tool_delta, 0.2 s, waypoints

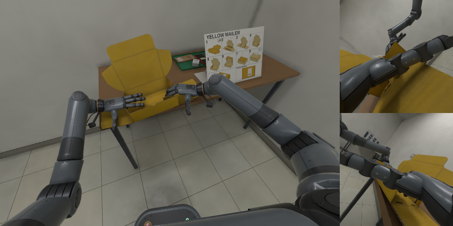R 19 463 486, -52 85 10, -84 -53 16, 65, tips 123 -1 36, 27 80 125, 6 81 125, -15 78 121. L -206 516 465, 47 82 33, -83 54 -15, 96, tips 123 0 32, 33 -138 102, 6 -152 102, -22 -147 94. Base. Head -7 49. Camera 1259, 0 75 66, 100 0 0

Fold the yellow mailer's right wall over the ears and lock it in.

R501499501500500500499t501501495i500500500r500500500 L500502503500500500499t500500500i501495495r500501500 B500500500
